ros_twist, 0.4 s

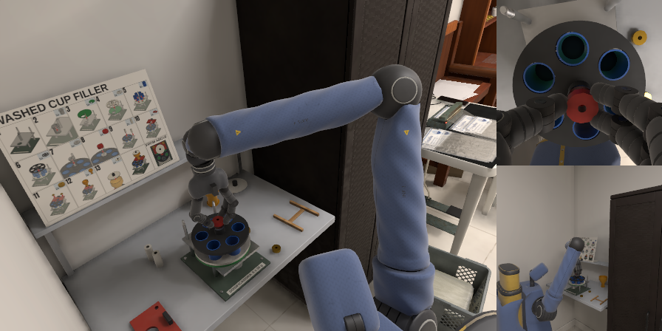R 546 -12 190, 1 -4 -100, -9 -100 4, 21, tips 0 -22 176, 15 20 178, -15 22 177. Base. Camera -143 290 838, 71 -45 -54, -58 -81 -10

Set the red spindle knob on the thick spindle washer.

twist: {linear: {x: 0.000, y: -0.001, z: 0.000}, angular: {x: 0.00, y: 0.00, z: -0.39}}
gripper: {position: 0.006}
thumb: {thumb_x: 0.000, thumb_y: 0.005, thumb_z: -0.002}
index: {index_x: 0.000, index_y: -0.007, index_z: -0.004}
middle: {middle_x: 0.000, middle_y: -0.010, middle_z: -0.004}
cmd_vel: {linear: {x: 0.000, y: 0.000}, angular: {z: 0.000}}
